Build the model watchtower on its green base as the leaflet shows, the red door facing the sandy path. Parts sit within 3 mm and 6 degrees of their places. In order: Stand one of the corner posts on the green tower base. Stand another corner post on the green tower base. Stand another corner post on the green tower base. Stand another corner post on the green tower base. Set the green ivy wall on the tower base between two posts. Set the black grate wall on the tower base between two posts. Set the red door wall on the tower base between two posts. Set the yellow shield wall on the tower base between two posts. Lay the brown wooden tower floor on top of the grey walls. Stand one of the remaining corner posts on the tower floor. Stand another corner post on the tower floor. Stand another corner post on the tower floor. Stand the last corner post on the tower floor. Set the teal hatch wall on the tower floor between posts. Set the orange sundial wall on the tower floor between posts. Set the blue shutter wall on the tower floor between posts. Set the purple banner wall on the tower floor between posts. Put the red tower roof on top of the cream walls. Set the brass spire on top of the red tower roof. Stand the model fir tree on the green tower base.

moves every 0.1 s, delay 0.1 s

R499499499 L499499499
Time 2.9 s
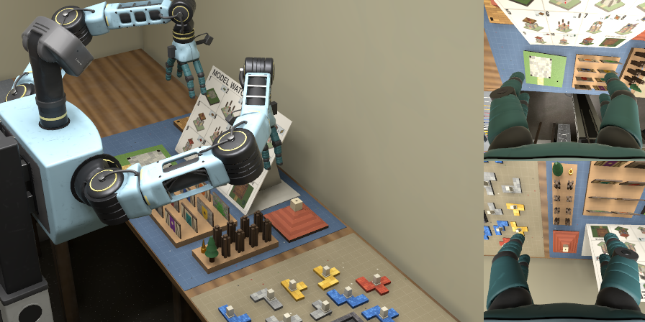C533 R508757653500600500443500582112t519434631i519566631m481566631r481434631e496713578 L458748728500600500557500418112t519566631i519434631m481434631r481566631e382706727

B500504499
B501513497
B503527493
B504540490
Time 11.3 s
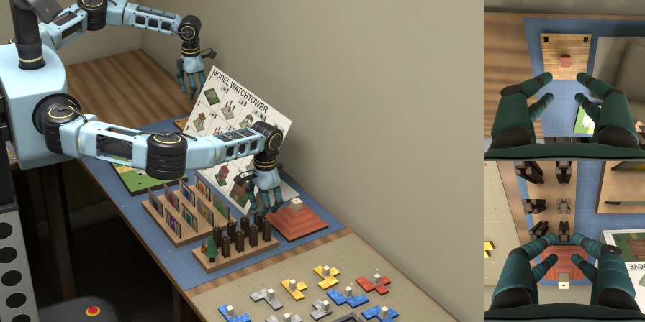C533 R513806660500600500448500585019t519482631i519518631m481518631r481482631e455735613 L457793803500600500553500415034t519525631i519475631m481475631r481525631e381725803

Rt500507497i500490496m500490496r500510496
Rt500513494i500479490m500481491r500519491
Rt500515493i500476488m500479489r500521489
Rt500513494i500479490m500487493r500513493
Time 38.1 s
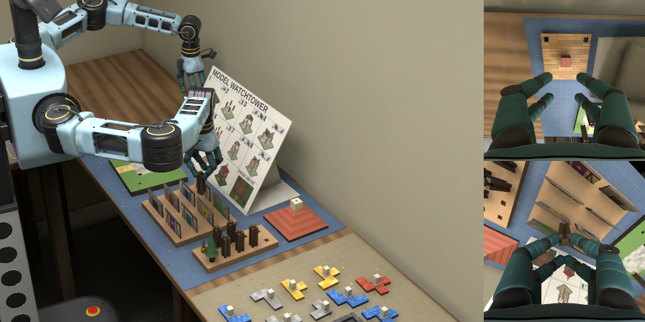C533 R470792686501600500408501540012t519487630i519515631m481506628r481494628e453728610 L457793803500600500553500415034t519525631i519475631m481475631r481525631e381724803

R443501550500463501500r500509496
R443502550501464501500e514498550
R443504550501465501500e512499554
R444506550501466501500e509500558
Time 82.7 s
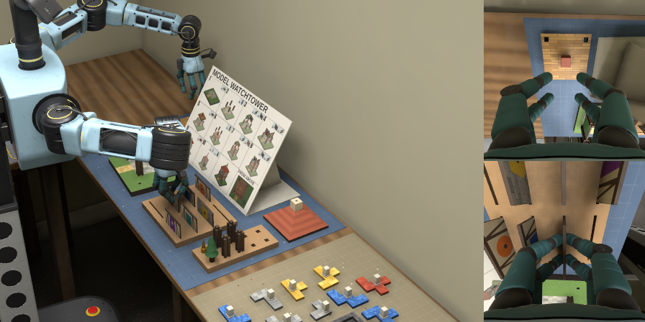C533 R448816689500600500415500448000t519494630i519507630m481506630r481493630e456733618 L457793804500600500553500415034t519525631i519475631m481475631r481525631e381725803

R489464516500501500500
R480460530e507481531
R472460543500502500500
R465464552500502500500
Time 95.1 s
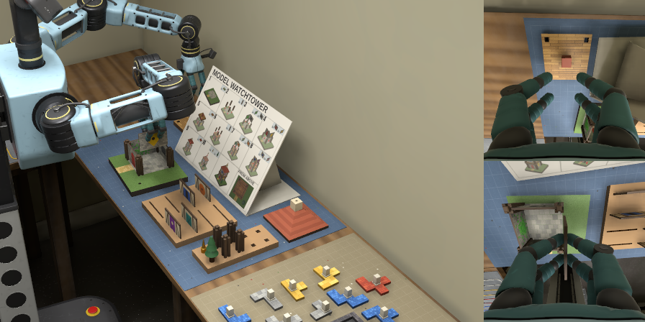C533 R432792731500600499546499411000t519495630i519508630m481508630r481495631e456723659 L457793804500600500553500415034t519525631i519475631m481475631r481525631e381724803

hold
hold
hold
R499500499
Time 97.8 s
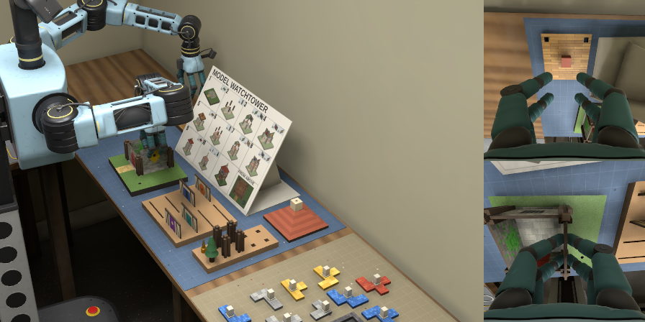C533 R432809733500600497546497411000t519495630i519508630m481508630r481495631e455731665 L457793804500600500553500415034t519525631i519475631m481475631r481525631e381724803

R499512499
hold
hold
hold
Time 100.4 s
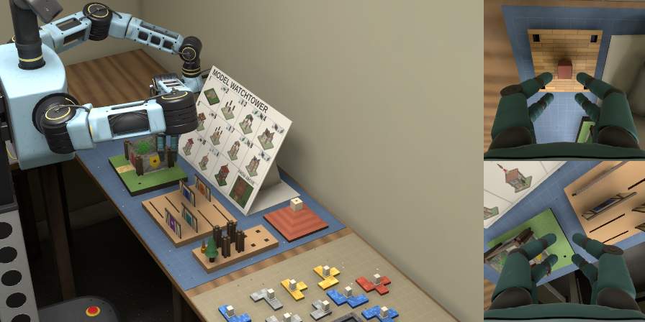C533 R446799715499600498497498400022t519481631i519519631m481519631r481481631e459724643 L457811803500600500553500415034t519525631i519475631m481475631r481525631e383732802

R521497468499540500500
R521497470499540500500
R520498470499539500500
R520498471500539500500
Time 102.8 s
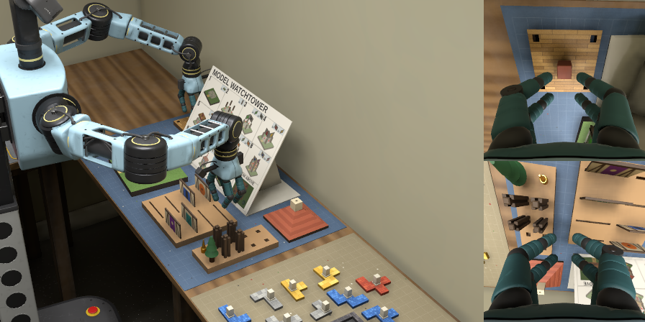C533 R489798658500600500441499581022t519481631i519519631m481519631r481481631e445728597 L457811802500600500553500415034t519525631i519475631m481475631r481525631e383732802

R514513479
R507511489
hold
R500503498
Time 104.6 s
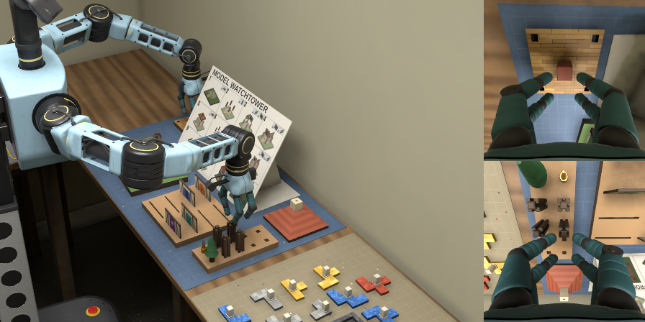C533 R495802650500600500448500585022t519481631i519519631m481519631r481481631e444730595 L457814802500600500553500415034t519525631i519475631m481475631r481525631e383733802

L499520500t500488500i500511500m500511500r500488500
L499513500i500511500m500511500
Lt500493497i500512496m500512496r500488496
L498503500t500483491i500528486m500525487r500474486
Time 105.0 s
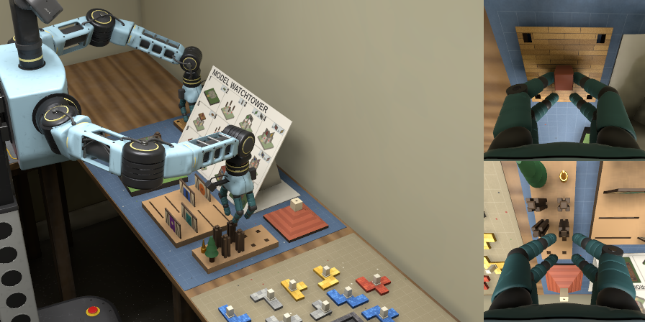C533 R495802650500600500448500585022t519481631i519519631m481519631r481481631e444729595 L457819802500600500553500415020t519517632i519481632m481485631r481515631e385737801

Lt500474484i500540473m500534476r500465475
Lt500474486i500538475m500526481r500474481
Lt500473485i500540472m500526480r500474480
Lt500472484i500541470m500528479r500473478
L498499500i500542469m500528478r500472477
L496491500
L491481499
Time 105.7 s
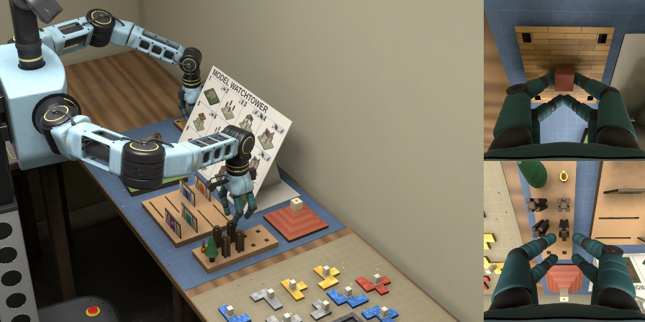C533 R495802650500600500448500585022t519481631i519519631m481519631r481481631e444730595 L457820802500600500553500415017t519516630i519483630m481495626r481504626e385737801

L479470495499501500500
L465463489e468474521
L453461482e458472524
L447462475500502500500e455473522
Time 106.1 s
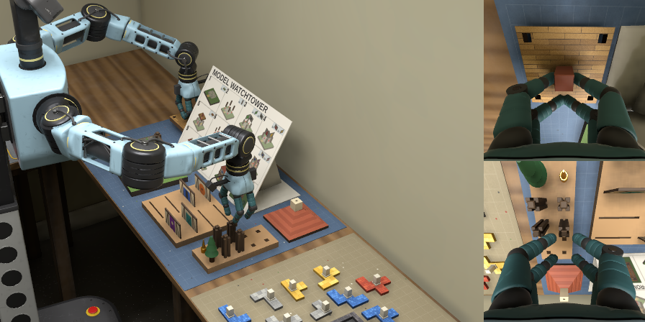C533 R496802650500600500448500585022t519481631i519519631m481519631r481481631e444730595 L452813801500600500552500415017t519516630i519483630m481495626r481504626e379732805

L445464468
L446466462500503501500
L449469455
L453471450499503501500
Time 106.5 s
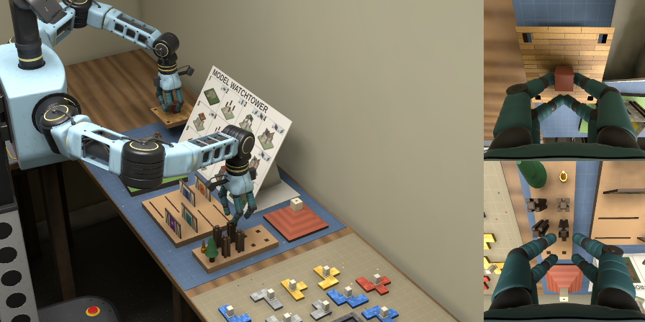C533 R495802650500600500448500585022t519481631i519519631m481519631r481481631e444729595 L437803793501600500551500414017t519516630i519483630m481495626r481504626e365725811

L459474444
L464476440499503501500
L471480435e511485494
L478483432500503501500
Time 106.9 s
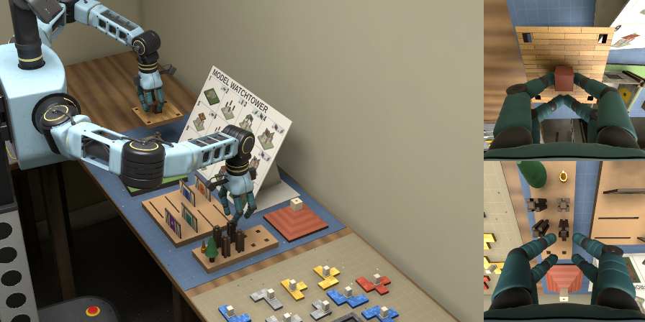C533 R495802650500600500448500585022t519481631i519519631m481519631r481481631e444729595 L424794777501600500549500413017t519516630i519483630m481495626r481504626e359722813

L486489430
L493494430
L499501438
L502507448
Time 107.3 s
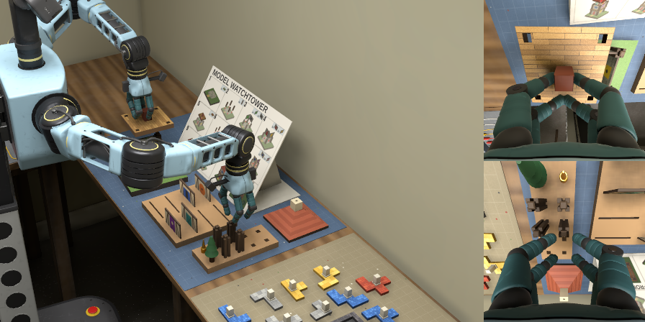C533 R495802650500600500448500585022t519481631i519519631m481519631r481481631e444729596 L420790756500600501546501411017t519516630i519483630m481495626r481504626e367717809

L503513464
L503516477499501500500
L501513488
L500508495
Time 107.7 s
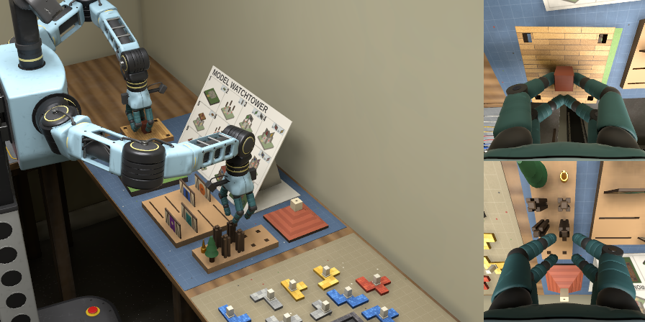C533 R496802649500600500448500585022t519481631i519519631m481519631r481481631e444729595 L421793743499600501546501411017t519516630i519483630m481495626r481504626e379717803

L499504498
hold
hold
hold
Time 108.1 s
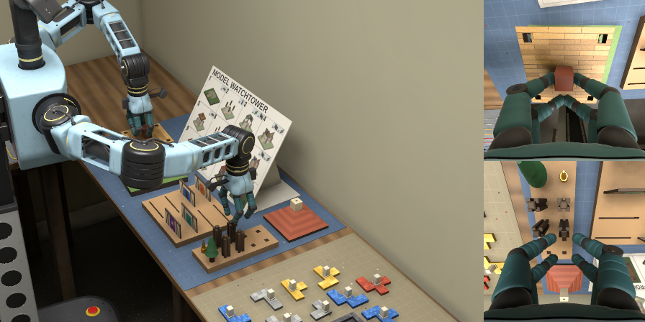C533 R495802650500600500448500585022t519481631i519519631m481519631r481481631e444729595 L421796742499600500546500411017t519516630i519483630m481495626r481504626e381718802

L499502500
L500505500501500500500e504499497
L500508500e506500495
L500508500
L499508500
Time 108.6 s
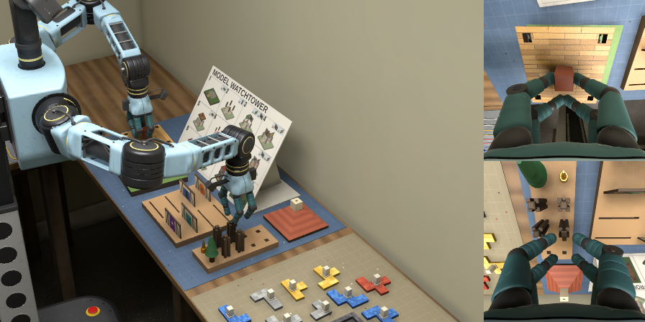C533 R495802650500600500448500585022t519481631i519519631m481519631r481481631e444729595 L422797742499600500546501411017t519516630i519483630m481495626r481504626e381718802

L499508501
hold
hold
L498501500
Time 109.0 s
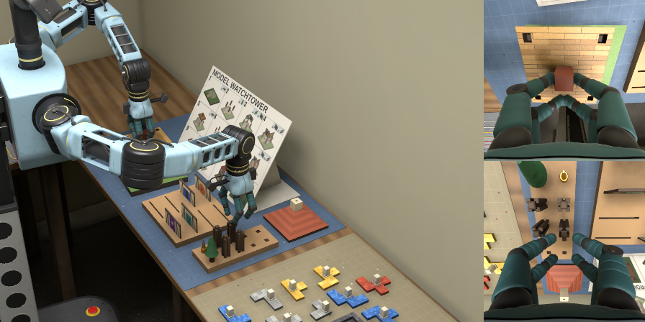C533 R495802650500600500448500585022t519481631i519519631m481519631r481481631e444729595 L422800742499600501546501411017t519516630i519483630m481495626r481504626e382719801

hold
hold
Lt500473485i500542468
Lt500479489i500535478m500522484r500478484
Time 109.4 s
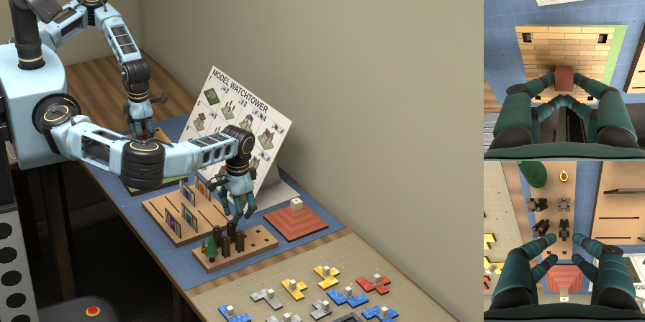C533 R495802650500600500448500585022t519481631i519519631m481519631r481481631e444729595 L422800742499600501546501411017t519516629i519483630m481495626r481504626e382719801

Lt500492497i500513495m500508496r500492496
L499499500t500501500i500499500m500499500r500501500
Lt500503500i500497500m500497500r500503500
Lt500504500i500495500m500496500r500504500
Lt500506501i500494501m500489503r500512503
Lm500487504r500514504
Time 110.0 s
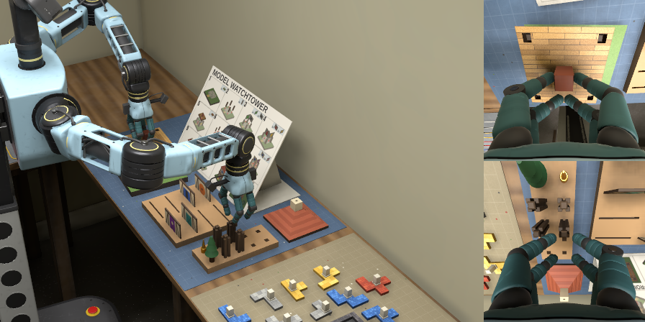C533 R495802650500600500448500585022t519481631i519519631m481519631r481481631e444729595 L422800742499600501546501411026t519520630i519479630m481491626r481508626e382719801

Li500498501m500488504r500513504
Lm500492502
R499500500 L499497501t500506500i500495499m500490501r500510501
R498505500 L499487501t500509501i500492500m500489501r500511501
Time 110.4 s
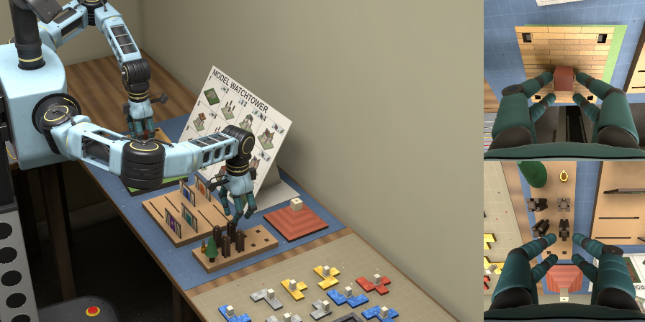C533 R495802650500600500448500585022t519481631i519519631m481519631r481481631e444729595 L422800741499600501546501411033t519525631i519475631m481478630r481522631e382719801

R498512500 L498476501i500492500m500491501
R498516500 L496470504t500504500r500506500
R499518500t500504500i500496500m500496500r500504500 L493470510m500497500
R499514500 L486471524
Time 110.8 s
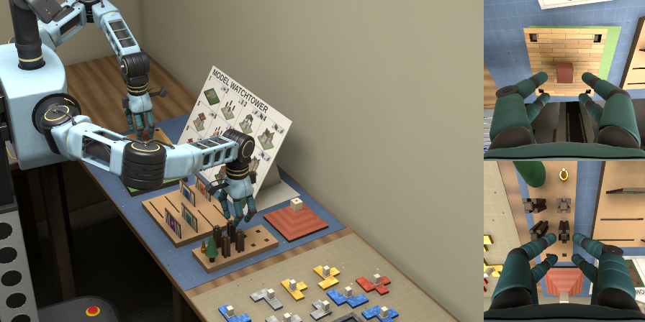C533 R495806649500600500448500585022t519481631i519519631m481519631r481482631e444730596 L421793742500600501546501411049t519533631i519468631m481468631r481532631e381717802

R499509500501500500500t500505500i500496500m500496500 L478473539
Ri500496500m500496500r500504500 L471475552
Rt500509496i500485494m500486494r500513494 L466478559e428507529
Rt500518491i500472485m500474486r500526486 L464481563500500500500e422513524
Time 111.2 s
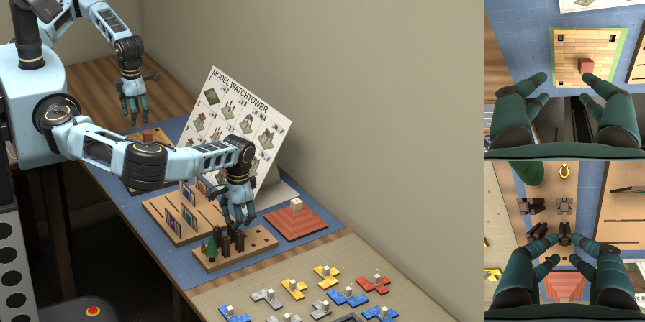C533 R495809649500600500448500585014t519485631i519516631m481514631r481487630e445731596 L416785753500600501546501411050t519533631i519467631m481467631r481533631e368715808

Rt500521489i500468481m500472483r500528483 L464484564
Rt500518491i500471483m500482489r500519489 L463487565
Rt500516492i500472485m500483490r500517490 L463489565
Ri500473486m500484491r500516491 L464494563500500501500
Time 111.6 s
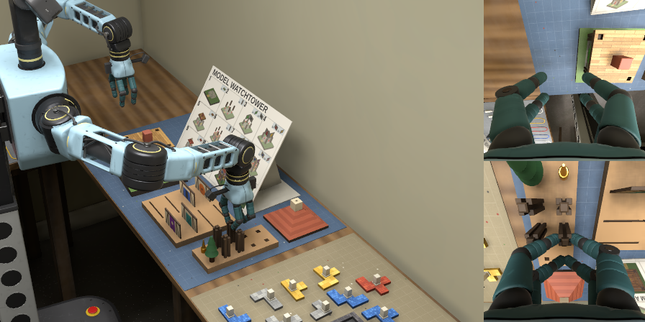C533 R495809649500600501448499585011t519487630i519514630m481505627r481495627e445731596 L405780772501600500546499411050t519533631i519467631m481467631r481533631e344721814

Rt500515493i500474486r500515491 L466498559
R499500500 L472504547
L479508534
L487508520
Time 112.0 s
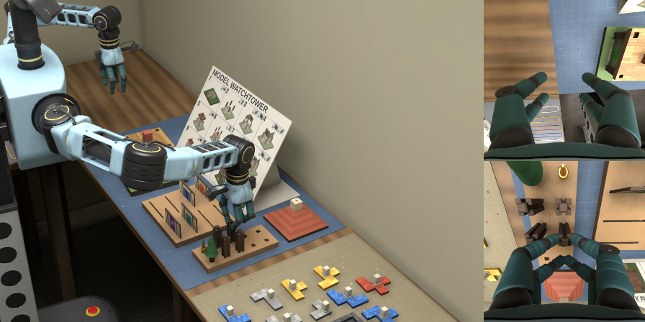C533 R495809650500600501448499585011t519487630i519514630m481505627r481495627e445731596 L395780789501600499546499411050t519533631i519467631m481467631r481533631e324731813

hold
hold
hold
hold
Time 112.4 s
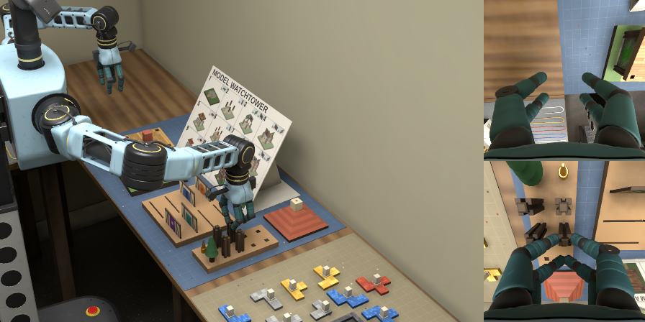C533 R495809650500600501448499585011t519487630i519514630m481505627r481495627e445731596 L393781792500600500546500411050t519533631i519467631m481467631r481533631e319734812

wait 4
R499500499
hold
hold
R498492501
R496483504e500491501
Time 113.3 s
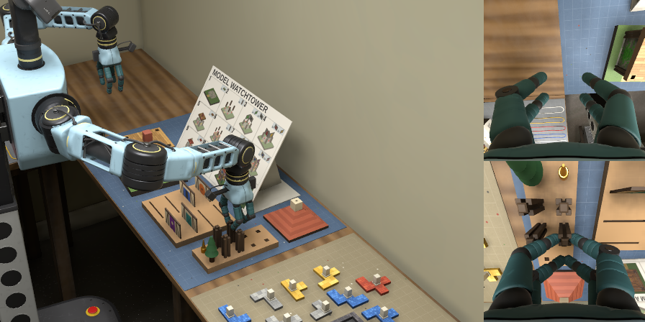C533 R495809649500600501448499585011t519487630i519514630m481505627r481495627e445731596 L393781793500600500546500411050t519533631i519467631m481467631r481533631e319734812

R487474515500498500500e501490502
R476470527500495500500
R465470541500490500500
R458473549500485500500
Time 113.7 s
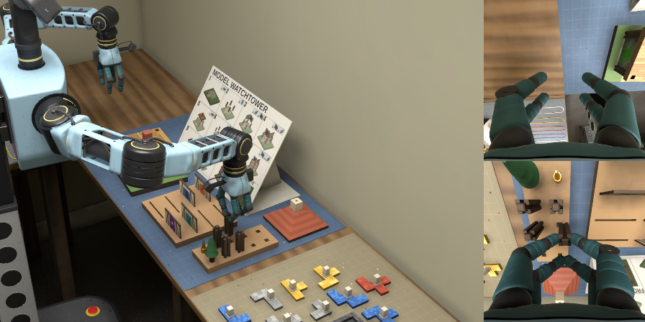C533 R493803653500600501446499584011t519487630i519514630m481505627r481495627e444729596 L393781792500600500546500411050t519533631i519467631m481467631r481533631e319734812

R454476555500480500500
R452480557500476500500
R451482558500473501500e518485529
R450483558500471501500
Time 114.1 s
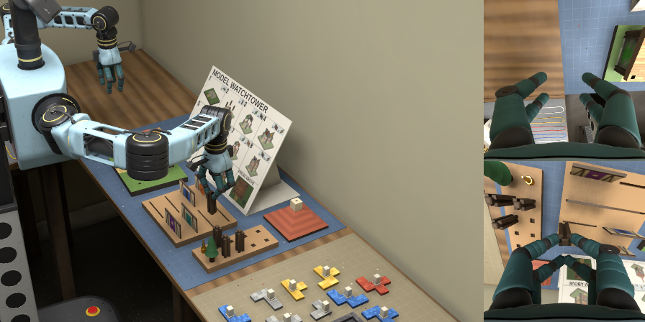C533 R480796668501600500432500574011t519487630i519514630m481505627r481495627e447726600 L393781793500600500546500411050t519533631i519467631m481467631r481533631e319734812

R450484559500470501500i500473485
R449486559500468501500
R449487559501467501500
R449488559501466501500
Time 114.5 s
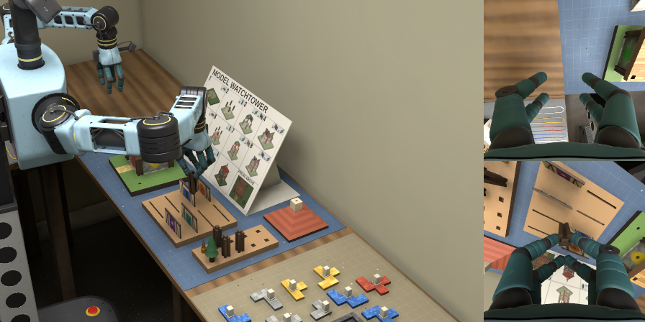C533 R465791686500600500413500550011t519487630i519514630m481505627r481495627e453722611 L393781793500600500546500411050t519533631i519467631m481467631r481533631e319734812

R449488559501466501500e514489558
R449489560501466501500e510488565
R449490560501467501500
R448490560501468501500
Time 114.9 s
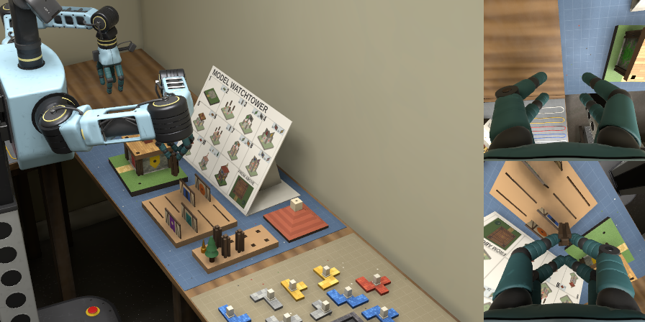C533 R450787703500600499402500517011t519487630i519514630m481505627r481495627e457718629 L393781793500600500546500411050t519533631i519467631m481467631r481533631e319734812

R448491560501469501500
R448492560501470500500
R449493560501472500500
R448494560501474501500
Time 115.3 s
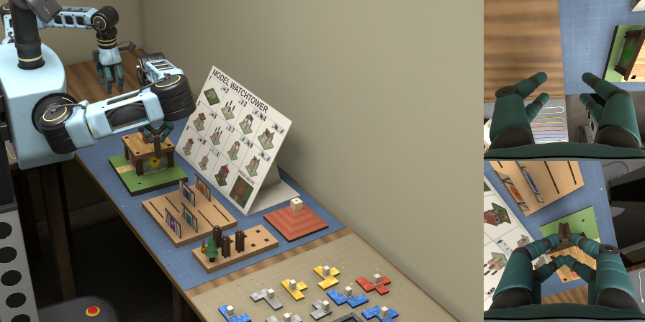C533 R435785721500600499401500485011t519487630i519514630m481505627r481495627e457716650 L393782793500600500546500411050t519533631i519467631m481467631r481533631e319734812

R448495560501477501500
R449496560502480501500
R452498555
R457501549502492500500
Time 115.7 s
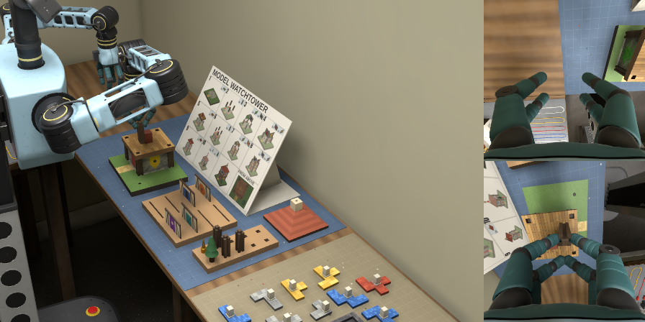C533 R419783739500600499408499461011t519487630i519514630m481505627r481495627e450717670 L393782793500600500546500411050t519533631i519467631m481467631r481533631e319734812

R467506536
R478509524
R488509513
R494506506501500501500
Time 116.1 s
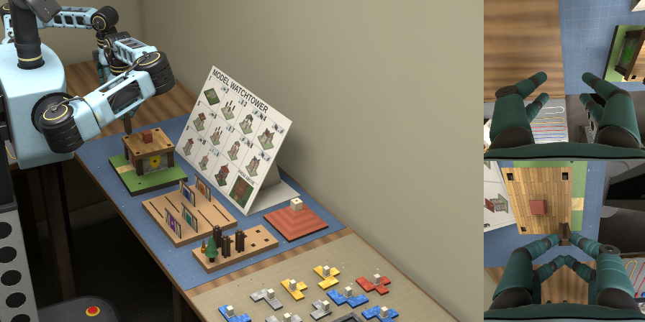C533 R408784752500600499411500454011t519487630i519514630m481505627r481495627e442719684 L393782793500600500546500411050t519533631i519467631m481467631r481533631e319734812

hold
hold
R499500499
hold
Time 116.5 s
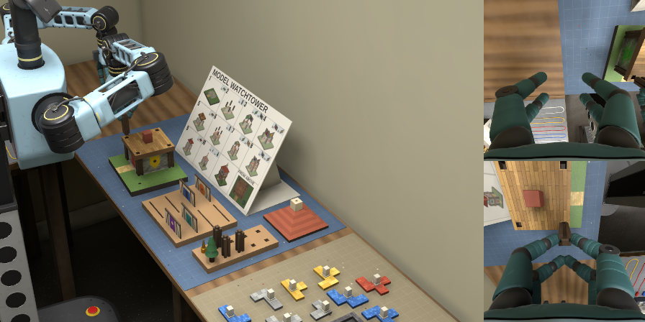C533 R407786754499600500411499454011t519487630i519514630m481505627r481495627e440720685 L393782793500600500546500411050t519533631i519467631m481467631r481533631e319734812

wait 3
R500499498
hold
hold
R500500498
hold
hold
R500502498499500501500i500472484r500516491
R500505499
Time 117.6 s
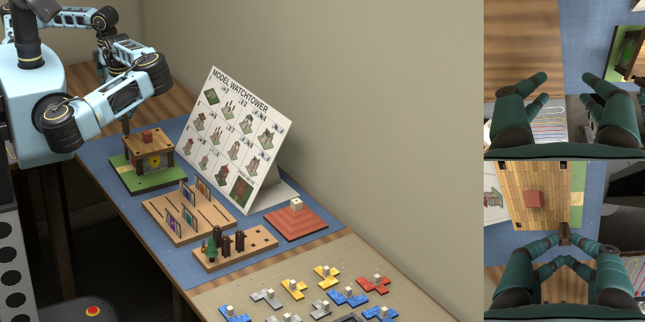C533 R407786753499600500411499454011t519487630i519514630m481505627r481495627e441720685 L393782793500600500546500411050t519533631i519467631m481467631r481533631e319734812

R500508499499500502500
R500509499
R500508499
R500507499
